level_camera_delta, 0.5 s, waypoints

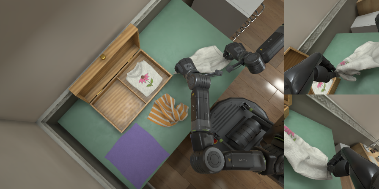R 435 1203 388, 0 100 1, -35 -1 94, 0, tips 15 40 125, 22 51 126, 4 48 126, -12 47 121, -28 49 109. L 216 1159 302, 0 100 0, 30 0 -95, 0, tips 14 -37 125, 21 -53 126, 2 -51 126, -12 -47 122, -28 -49 109. Base. Camera 2115, 0 99 15, 100 0 0

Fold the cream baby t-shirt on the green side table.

R537443516499497499500t505537480i496477489m501489494r500500500l500500500 L512466503500496500500t505459479i497524489m502512494r500500500l500499500 B500500500
